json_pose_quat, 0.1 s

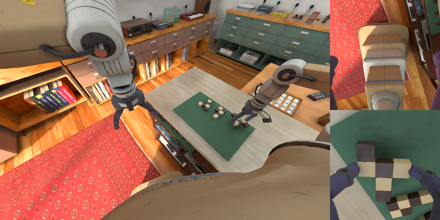R 257 -547 59, 0 0 -100, 16 99 0, 64, tips 0 -42 146, 0 39 146. L 347 -25 235, 0 0 -100, 0 -100 0, 126, tips 0 75 146, 0 -74 147. Base. Camera 101 -48 582, 58 -21 -79, -36 -93 -1
{"right": {"position": [0.257, -0.547, 0.059], "rotation": [0.002, 0.079, 0.997, 0.000], "gripper": 0.064, "thumb": [0.000, -0.042, 0.146], "index": [0.000, 0.039, 0.146]}, "left": {"position": [0.347, -0.025, 0.235], "rotation": [0.001, -1.000, 0.000, 0.001], "gripper": 0.126, "thumb": [0.000, 0.075, 0.146], "index": [0.000, -0.074, 0.147]}, "base": [0.000, 0.000, 0.000]}

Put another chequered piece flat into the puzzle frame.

{"right": {"position": [0.235, -0.572, 0.070], "rotation": [0.001, 0.196, 0.981, 0.000], "gripper": 0.050, "thumb": [0.000, -0.008, 0.138], "index": [0.000, -0.008, 0.129]}, "left": {"rotation": [0.002, -1.000, 0.000, 0.002]}, "base": [0.000, 0.000, 0.001]}
